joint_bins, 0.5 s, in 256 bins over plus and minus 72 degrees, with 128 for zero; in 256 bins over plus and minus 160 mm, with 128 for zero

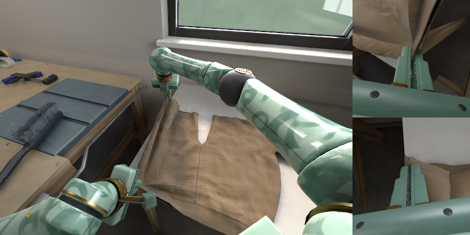R joints 92 18 -82 45 94 -97 91, 700 -250 87, 28 -19 -94, -56 -83 0, 3. L joints 60 24 -78 135 71 -113 0, 357 -7 47, 41 -36 -84, -60 59 -54, 4. Torso joints 330. Base. Head -25 42. Camera 145 -35 473, 67 -31 -67, -42 -91 0

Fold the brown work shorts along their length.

129 126 129 122 128 128 124 4 120 134 126 135 103 140 120 0 128 128 128 128 128 128
